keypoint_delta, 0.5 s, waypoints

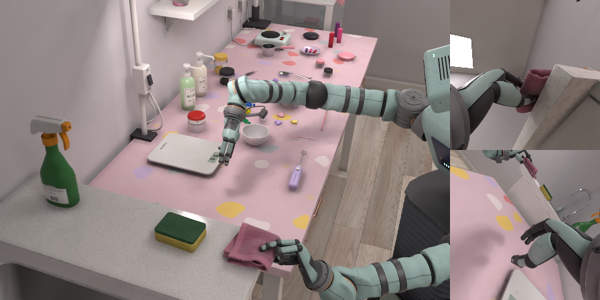R 14 837 1200, -15 97 -18, -27 -21 -94, 37, tips 12 15 104, 18 64 105, 3 64 105. L 86 748 731, -99 -8 -13, -8 100 2, 0, tips 18 -34 105, 17 -53 106, 5 -38 53. Camera 917, 0 56 83, 100 -1 0

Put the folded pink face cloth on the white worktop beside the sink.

R500500500t500500500i500499501m501500500 L500500500499516500501486500t501508500i500483500m500500500
